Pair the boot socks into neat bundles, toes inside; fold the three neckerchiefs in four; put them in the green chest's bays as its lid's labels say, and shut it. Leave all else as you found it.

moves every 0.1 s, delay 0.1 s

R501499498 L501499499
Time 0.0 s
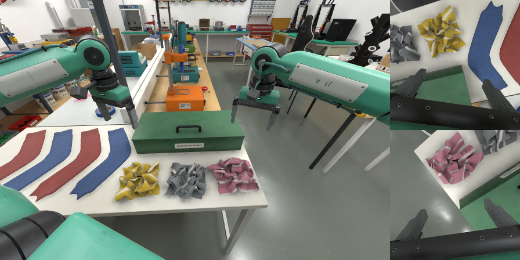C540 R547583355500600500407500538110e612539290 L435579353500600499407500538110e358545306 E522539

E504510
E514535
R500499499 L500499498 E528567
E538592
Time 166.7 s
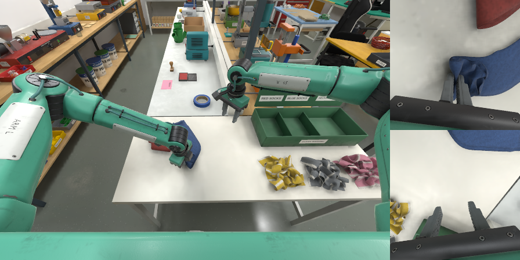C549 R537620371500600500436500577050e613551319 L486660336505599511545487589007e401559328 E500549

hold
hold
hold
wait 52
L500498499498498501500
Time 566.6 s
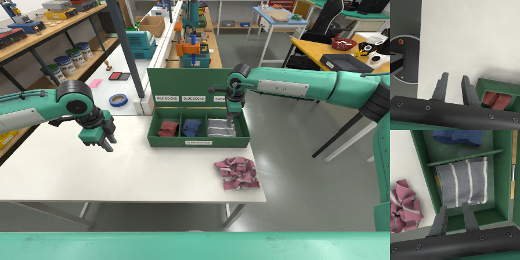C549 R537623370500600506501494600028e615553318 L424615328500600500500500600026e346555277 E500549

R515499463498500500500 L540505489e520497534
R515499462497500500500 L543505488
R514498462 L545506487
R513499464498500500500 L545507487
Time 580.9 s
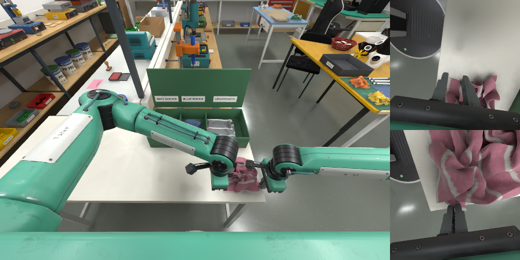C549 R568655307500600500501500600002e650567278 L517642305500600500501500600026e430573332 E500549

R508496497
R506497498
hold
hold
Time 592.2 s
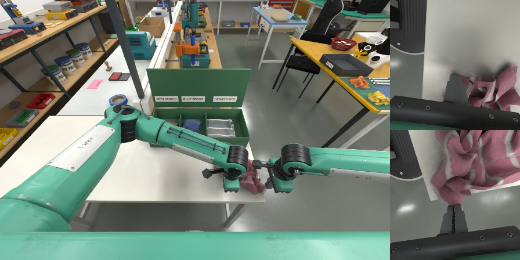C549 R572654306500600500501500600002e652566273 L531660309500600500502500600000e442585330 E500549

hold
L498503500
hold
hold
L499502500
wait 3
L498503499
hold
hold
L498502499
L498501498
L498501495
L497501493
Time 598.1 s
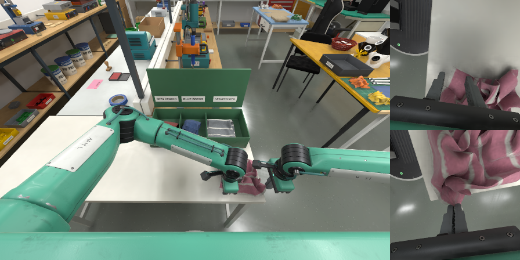C549 R572654306500600500501500600002e652566273 L529660307500600501501499600039e441586330 E500549

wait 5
L499502499
hold
hold
hold
hold
L499502499500501500500
hold
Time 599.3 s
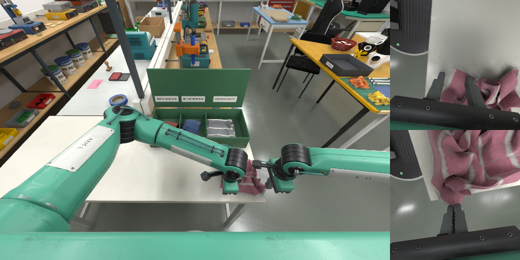C549 R572654306500600500501500600002e652566273 L529660307500600501501499600039e441586330 E500549

L499503499500500499500
L499503499501500499500
hold
L499502499
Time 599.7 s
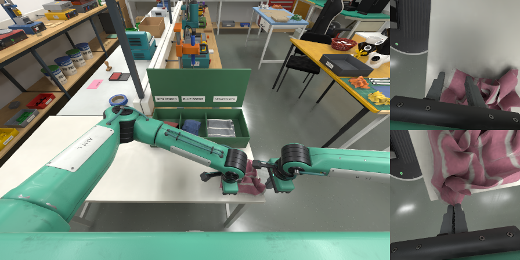C549 R572654306500600500501500600002e652566273 L529660308501600503501497600039e441586330 E500549

hold
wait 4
L499498499
L499497499499500501500
L500496500498500501500
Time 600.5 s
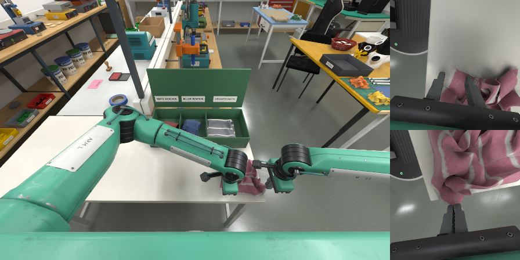C549 R572654306500600500501500600002e652566273 L529660307501600503501497600039e441586330 E500549

L500494500
L499495503
L499497505
L499499506
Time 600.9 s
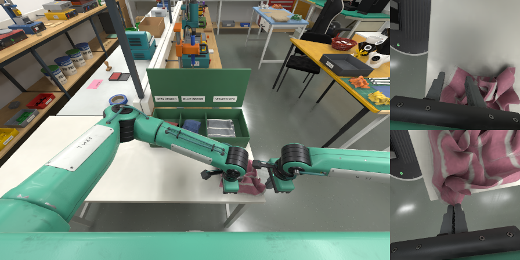C549 R572654306500600500501500600002e652566273 L529659308500600501502499600039e441585330 E500549

L499500506
L499502503
L499503500
L499502499
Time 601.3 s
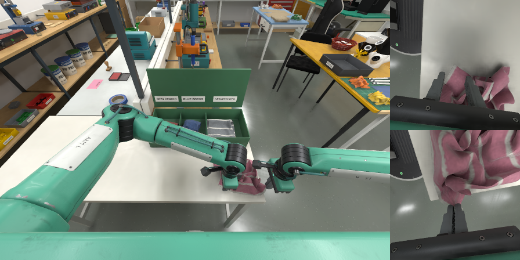C549 R572654306500600500501500600002e652566273 L529659311500600501501499600039e440585330 E500549

hold
L500500499
hold
L499500499
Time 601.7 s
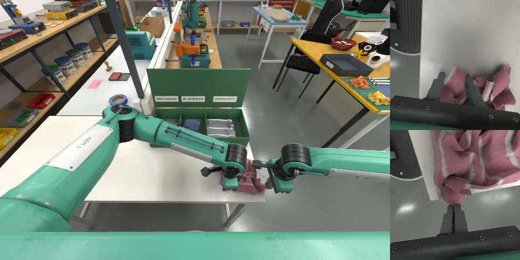C549 R572654306500600500501500600002e652566273 L529660311500600501502499600039e440585330 E500549

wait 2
L499501499
L499502499
L499502499
hold
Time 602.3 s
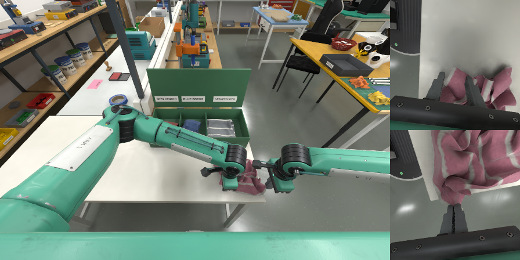C549 R572654306500600500501500600002e652566273 L529660311500600502501498600039e440585330 E500549

L499502499
hold
L499503499
hold
hold
hold
hold
L499502499
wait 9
R500497499
R500494499
R500489498
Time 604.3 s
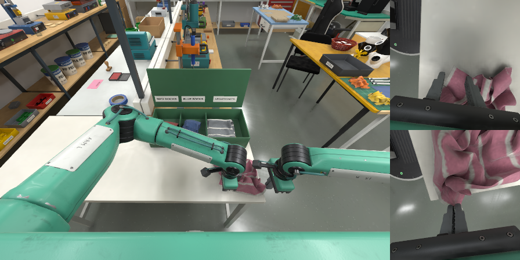C549 R573653306500600500501500600002e653565272 L529660311500600502501498600039e440585330 E500549

R500486498
R500483498
R501480497
R501478497
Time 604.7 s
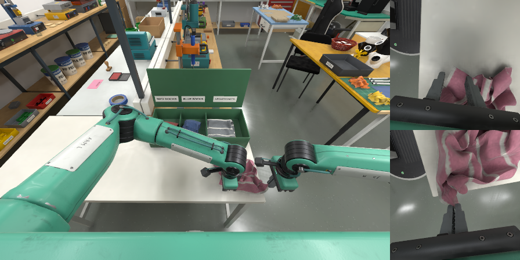C549 R573648306500600500501500600002e653564270 L529660311500600502501498600039e440585330 E500549

R501478497
R501479497
R501479498
R500482498
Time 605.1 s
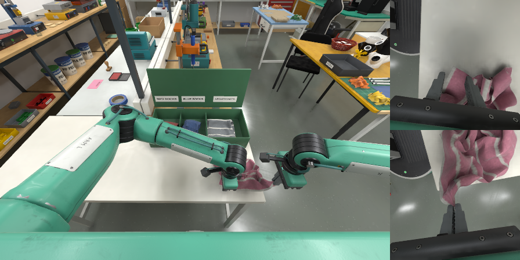C549 R574638305500600500502500600002e655561266 L529660311500600502501498600039e440585330 E500549

R500484498
R500489498
R500492498
hold
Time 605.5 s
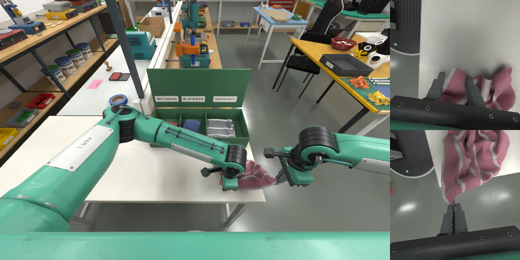C549 R574632304500600500502500600002e656559264 L529660311500600502501498600039e440585330 E500549

hold
hold
hold
hold
R499496500
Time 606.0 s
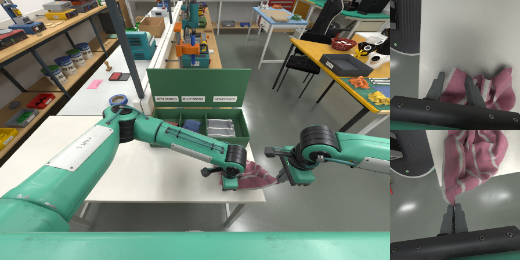C549 R574631304500600500502500600002e656559264 L529660311500600502501498600039e440585330 E500549

R499492500500499500500
R498489500
R498488500
R498489500
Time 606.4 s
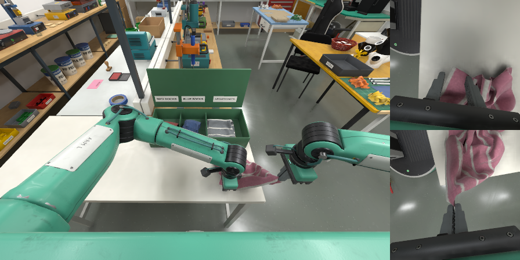C549 R574628305500600500501500600002e656559264 L529660311500600502501498600039e440585330 E500549

R499492500
R499496499
R499498499
hold
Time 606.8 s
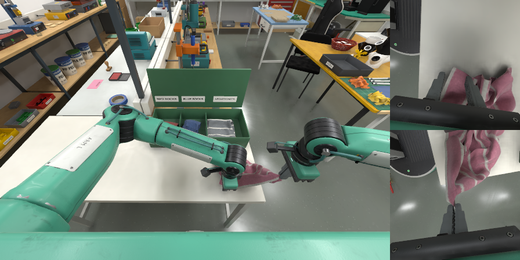C549 R574626305500600500501500600002e656558264 L529660311500600502501498600039e440585330 E500549

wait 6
R499497500
R498495500
R498495501
R499495501500500501500
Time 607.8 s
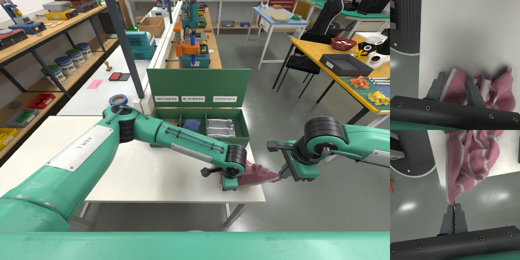C549 R574625305500600500501500600002e656558264 L529660311500600502501498600039e440585330 E500549

R499496500
hold
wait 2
L499502499500500500496
L499501500
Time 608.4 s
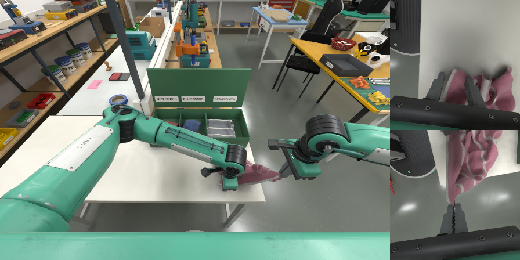C549 R574624305499600500501500600002e656558264 L529660311500600502501498600039e440585330 E500549

L499501501500500500493
L499502501
L499502502500500500494
hold
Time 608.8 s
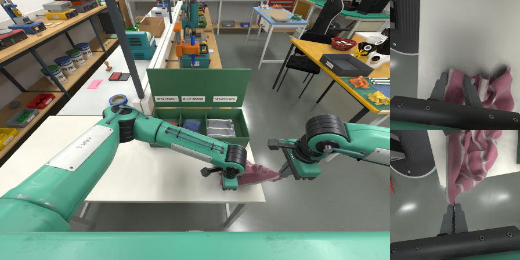C549 R574624305499600500501500600002e656557264 L529660312500600503501497600025e440585330 E500549

L499502502500500500497
L499502503
L499502503500500500495
L499501503
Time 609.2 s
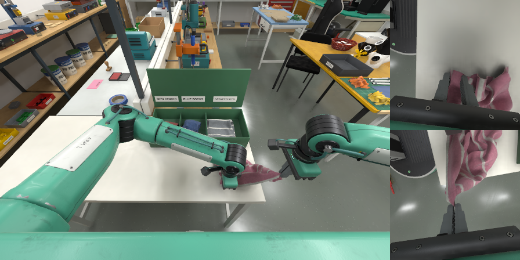C549 R574624305499600500501500600002e656558264 L529660313500600503501497600016e440585330 E500549

L499502502500500500496
L499502502
L498502502500500500496
L499502503
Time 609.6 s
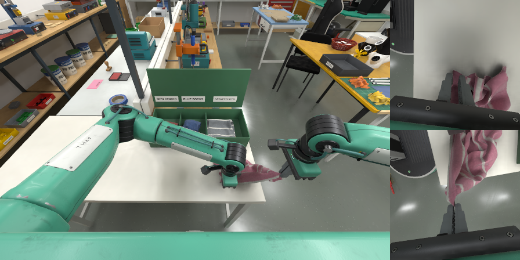C549 R574624305499600500501500600002e656558264 L529660314500600503502497600009e440585330 E500549

L499502503499500500497
L499502503
L499502502
hold
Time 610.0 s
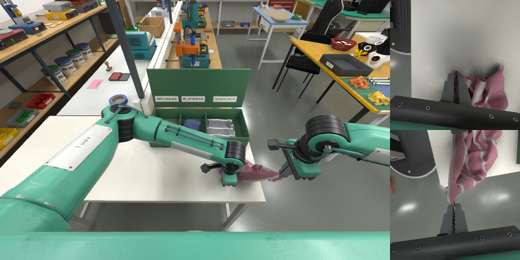C549 R574624305499600500501500600002e656558264 L529660315500600502502498600005e440585330 E500549

hold
L499502500501499500490
hold
L499501499500500500500
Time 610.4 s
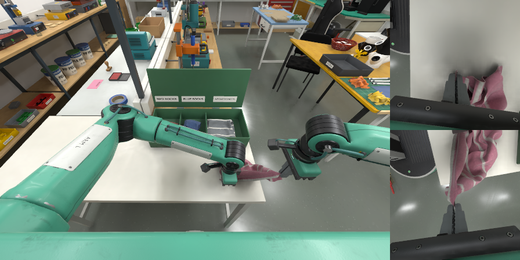C549 R574624305499600500501500600002e656558264 L529660315500600503501497600002e440585330 E500549

hold
hold
hold
L499502500
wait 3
R499498500 L498497499499500500500
R498496500500501499500e498496504 L496491499
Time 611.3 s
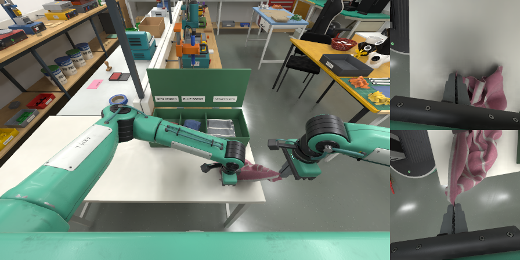C549 R574623305499600500501500600002e656557264 L529660315500600502501498600002e439585330 E500549

R498494501e498495505 L494482498499500500500
R497492501 L492475498499500500500
R497491501 L491473498499500500500
R496491501 L490471498499500500500
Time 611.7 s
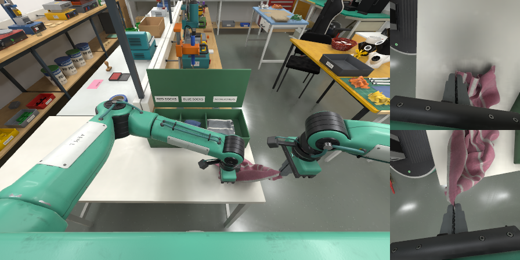C549 R573621306500600500502500600002e655556265 L526651315500600501501499600002e436580331 E500549

R495491502 L489471499
R493491503 L487473499
R491490503 L484472499
R489489504500500499500 L482470499
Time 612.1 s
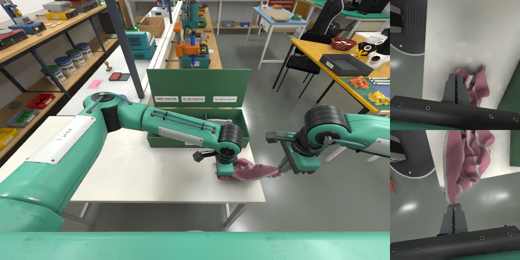C549 R570617308500600500502500600002e654555269 L521639315500600500501500600002e430574332 E500549

R488488504 L480470499
R486487504 L479470499
R484487504 L478470499e478479500
R483486504e490490520 L476470499e478480498
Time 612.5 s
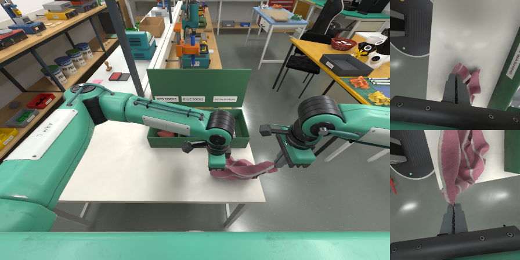C549 R566613310501600500502500600002e652553274 L514627315500600500501500600002e423568333 E500549

R483486503 L475471499e478484496
R481485504 L474472499e476484496
R479486503 L473475499
R476484503 L471474500
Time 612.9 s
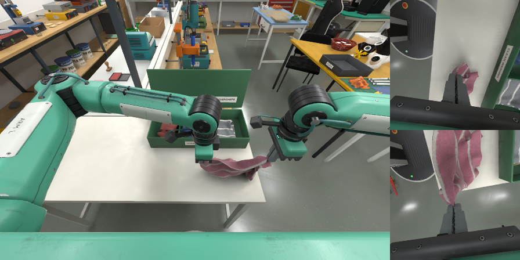C549 R557605312501600500502500600002e646547286 L502613315500600500501500600002e410558331 E500549

R470481503e479484530 L466471500
R465481503e473483534 L462473500
R461479503e468481535 L459473501
R458478503e465480534 L457473501
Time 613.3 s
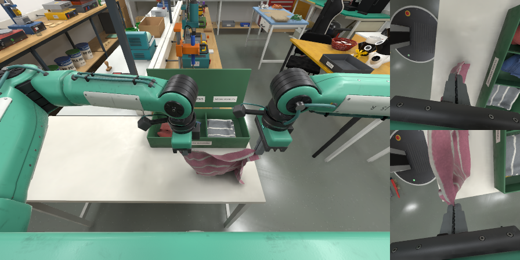C549 R543598314501600500502500600002e634541300 L486602316501600500501500600002e394552325 E500549

R456477503 L456472501
R456477503 L456473501
R457478502 L457474501500500501500
R458479502 L459476501
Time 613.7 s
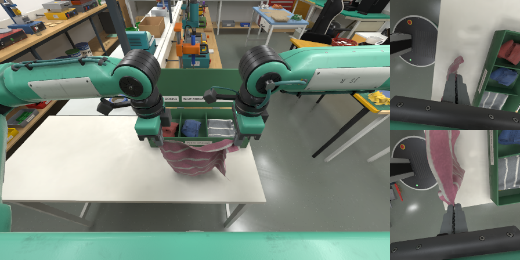C549 R527589315501600500502500600002e621534310 L470591317501600500501500600002e380548316 E500549

R461481502 L463478501
R465483502e466484514 L467481501
R471485501 L472484501
R477487500 L478486500
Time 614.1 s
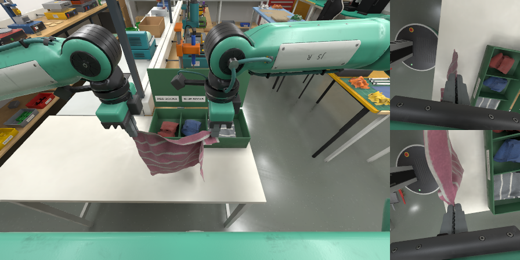C549 R511582317501600500502500600002e605527318 L454582318500600500501500600002e366546304 E500549

R484491500 L485490500
R490495500 L491494500
R496497500500500501500
L500499499
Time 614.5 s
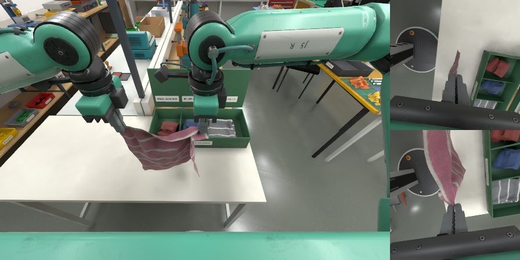C549 R504578317501600500502500600002e596523321 L448579318500600500501500600002e360546298 E500549

hold
hold
hold
hold
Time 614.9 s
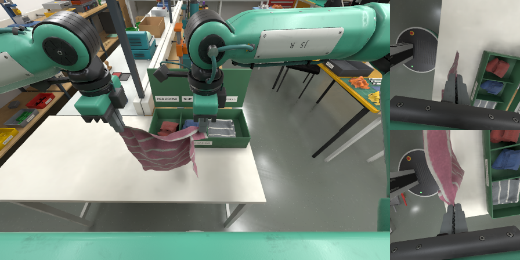C549 R504578317500600500502500600002e596524321 L448579318500600500501500600002e360546298 E500549

R502500499 L502499499
R503500499 L503499499
hold
L502499498
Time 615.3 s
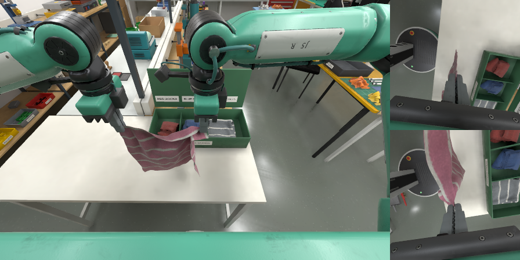C549 R504578317500600500502500600002e597524321 L448579318500600500501500600002e360546298 E500549

hold
hold
hold
hold
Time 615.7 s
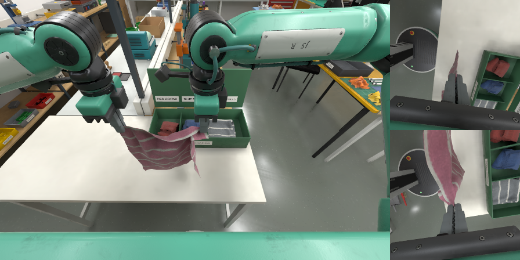C549 R504578317500600500502500600002e597524321 L448579318500600500501500600002e361546298 E500549

hold
hold
hold
hold
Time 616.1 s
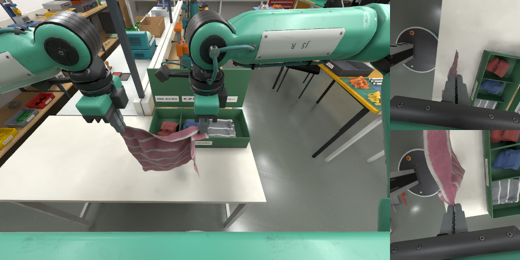C549 R504578317500600500502500600002e597524321 L448579318500600500501500600002e361546298 E500549

hold
L501499499
hold
R501499498500501500500
R501499498500507500500
R501499498500513500500
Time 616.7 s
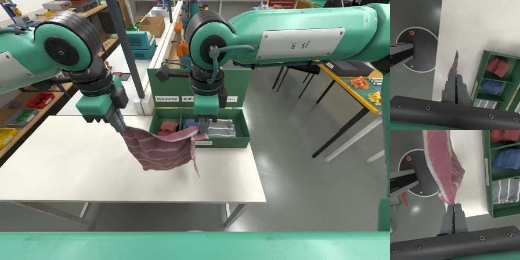C549 R504578317500600499506501600002e597523321 L448579318500600500501500600002e361546298 E500549

R501499499500516500500
R501500499500516500500
R501500498500516500500
R502499497501516500500
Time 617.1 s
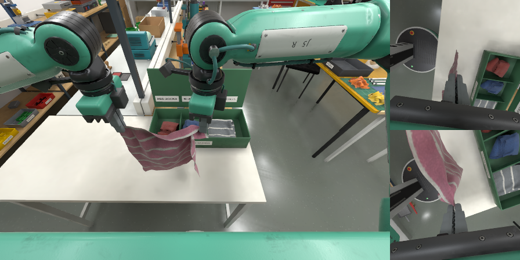C549 R504578317501600499530501596002e597522320 L448579318500600500501500600002e361546298 E500549

R502498497501516500500
R502499497500516500500
R502500498500517500500
R502499498500517500500
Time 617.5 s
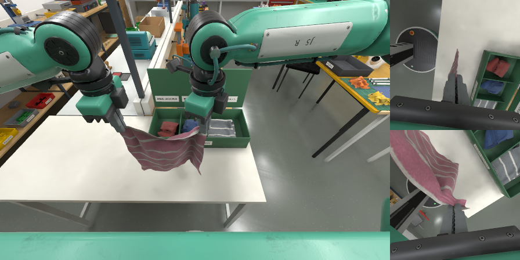C549 R505578316501600499549500587002e597520319 L448579318500600500501500600002e361546298 E500549

R501499497500516501500e501493496
R501499497500516501500
R502499497500516500500
R502499497500516500500
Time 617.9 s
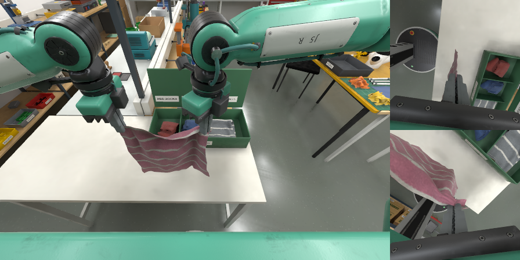C549 R505578316500600499569500572002e598517318 L448579318500600500501500600002e361546298 E500549

R502499497501516500500
R502499497501516500500
R502499497500516500500
R502499498500516500500
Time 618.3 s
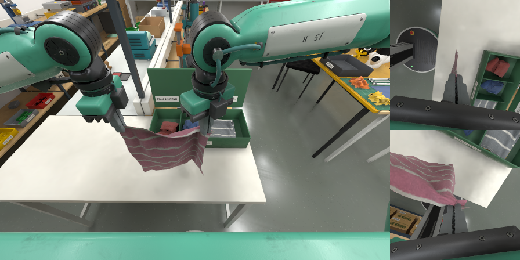C549 R505578315500600500585500553002e598514316 L448579318500600500501500600002e361546298 E500549

R501499498500516500500
R501499498500516500500
R501499498500516500500
R502500498500517500500
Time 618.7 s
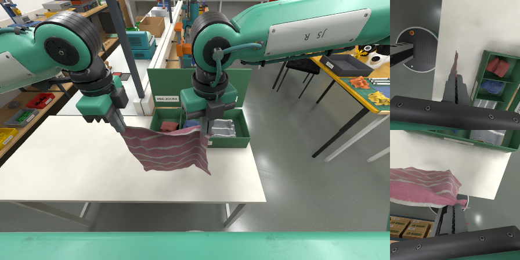C549 R506578315500600500596500528002e598511315 L448579318500600500501500600002e361546298 E500549

R502500498500516500500e500492496
R501499498500515500500
R500499498501509500500
R500499499
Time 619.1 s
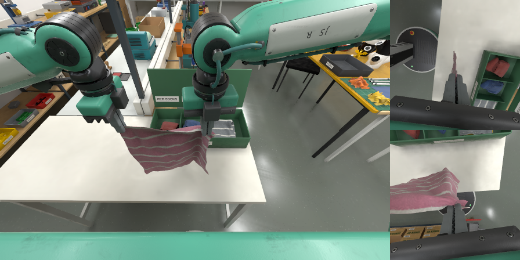C549 R506578314500600500600500508002e597508313 L448579318500600500501500600002e361546298 E500549

hold
hold
hold
hold
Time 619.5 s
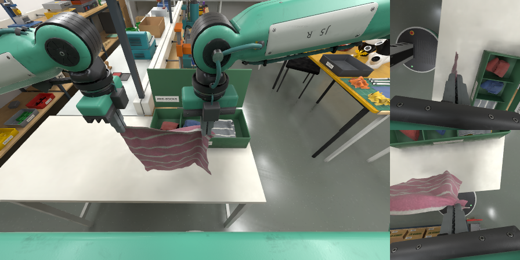C549 R506578315500600500600500508002e597508313 L448579318500600500501500600002e361546298 E500549

R501499499500501500500
hold
hold
hold
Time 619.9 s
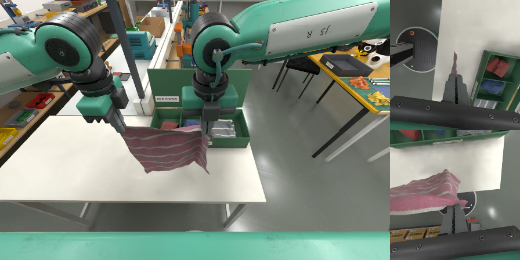C549 R506578315500600500600500507002e597508313 L448579318500600500501500600002e361546298 E500549

hold
hold
hold
hold
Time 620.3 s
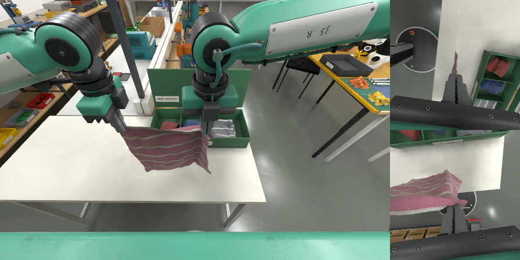C549 R506578315500600500600500507002e597508313 L448579318500600500501500600002e361546298 E500549

hold
hold
hold
B500503500
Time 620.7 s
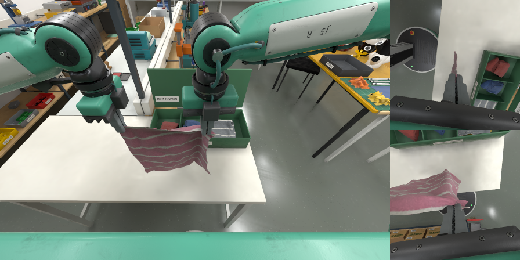C549 R506578315500600500600500507002e597508313 L448579318500600500501500600002e361546298 E500549

B500511500
B500521499
B500530499
B501537499
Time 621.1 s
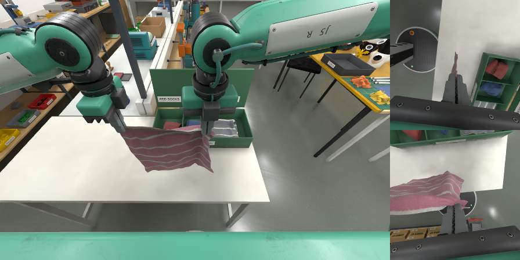C549 R506578315500600500600500507002e596508313 L448579318500600500501500600002e359546298 E500549

B501545499
B501552499
B501558499
B501562499
